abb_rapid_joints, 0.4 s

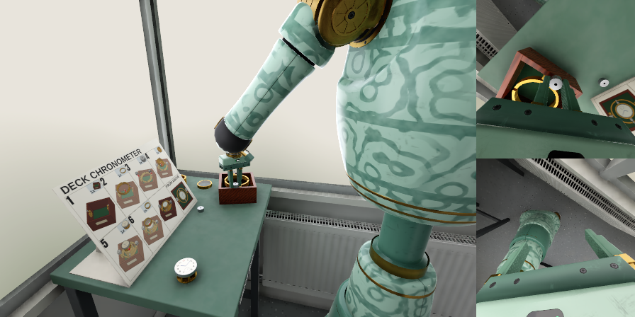R joints -10 2 -16 121 54 -142 54, 263 -171 159, 1 0 -100, 28 -96 0, 110. L joints 23 32 -30 72 68 -96 -123, 430 346 88, 0 0 -100, -24 97 0, 23. Torso joints 585. Base. Camera -397 492 517, 92 -18 -36, -20 -98 -2
T_ROB_R: MoveAbsJ [-10.5,2.1,-15.5,121.5,54.4,-142.1,54.5], vmax, fine, tool0;
T_ROB_R: g_MoveTo 110.0;
T_ROB_L: MoveAbsJ [23.3,32.2,-30.3,71.7,68.0,-96.3,-122.8], vmax, fine, tool0;
T_ROB_L: g_MoveTo 22.7;
Set_torso [585.0];
Set_base [0.0,0.0,0.0];

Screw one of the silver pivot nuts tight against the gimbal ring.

T_ROB_L: MoveAbsJ [21.6,29.3,-24.6,71.6,65.0,-99.3,-81.0], vmax, fine, tool0;
T_ROB_L: g_MoveTo 35.7;
